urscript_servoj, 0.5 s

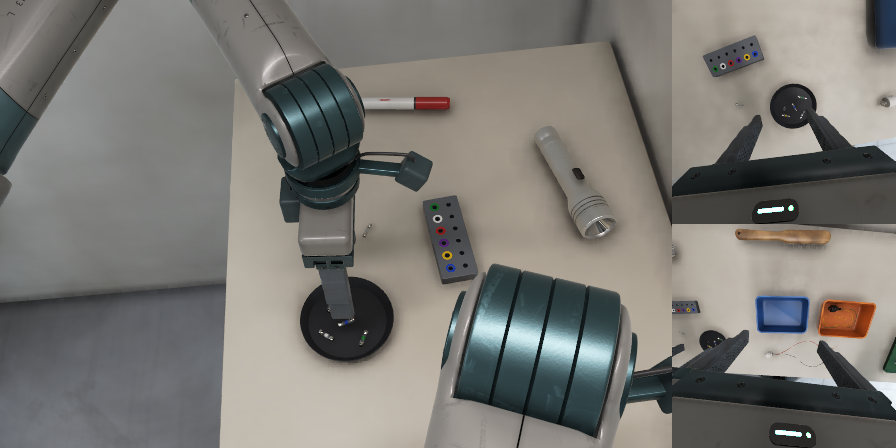R joints 111 7 -85 77 -71 102 -107, 601 51 1092, 0 0 -100, 0 -100 0, 128. L joints 123 63 -118 127 103 -83 60, 467 335 933, 0 0 -100, 0 -100 0, 83. Torso joints 605. Camera 550 -92 1681, -10 55 -83, 99 3 -10
servoj([1.9336, 0.1135, -1.4815, 1.3375, -1.2461, 1.7736, -1.8675]) # right
rq_move(0) # right
servoj([2.1464, 1.0932, -2.0589, 2.2125, 1.7903, -1.4419, 1.0450]) # left
rq_move(89) # left
set_torso([0.605])

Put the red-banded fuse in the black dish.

servoj([1.9329, 0.1128, -1.4822, 1.3364, -1.2470, 1.7730, -1.8679]) # right
servoj([2.2346, 1.0813, -2.0256, 2.1741, 1.8928, -1.5173, 1.0176]) # left
rq_move(36) # left
